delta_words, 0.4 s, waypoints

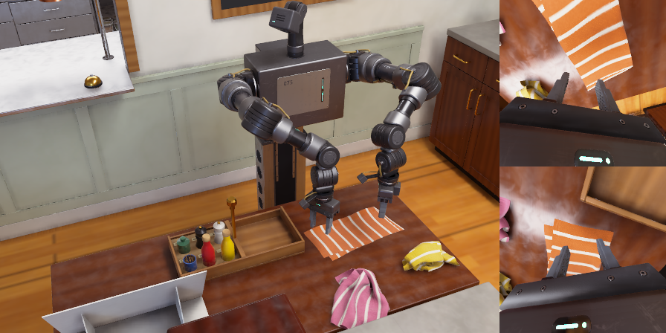R 191 1200 1338, -3 100 -7, -77 2 64, 50. L 405 1158 1371, -3 100 1, 25 -1 97, 50. Base. Camera 1272, -3 57 82, 100 4 0

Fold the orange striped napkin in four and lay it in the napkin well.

R right 3 up 12 away 53 tipnear 3 ccw 28 tipleft 2 L left 21 down 14 near 37 cw 21 tipleft 1 open 1 B500500500
